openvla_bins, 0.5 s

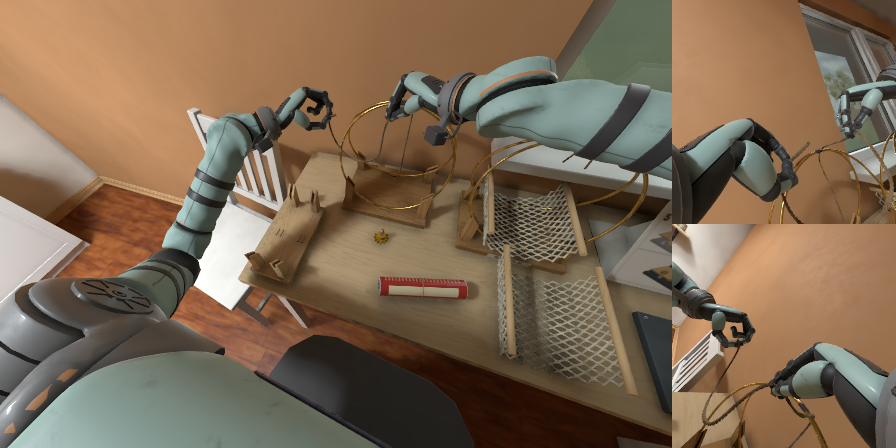R 107 -204 441, -33 15 93, -36 -93 3, 0, tips 12 38 105, 20 41 105, 3 39 105. L -9 -225 491, 90 16 40, -27 94 23, 0, tips 15 -33 91, 16 -43 92, 5 -38 53. Base. Head 24 49. Camera 1353, -5 -56 -82

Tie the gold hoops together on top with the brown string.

128 128 127 128 128 127 0 128 128 128 128 128 128 128 128 128 128 129 129 128 127 129 0 128 128 128 128 128 128 128 128 128 128 128 128 128 128
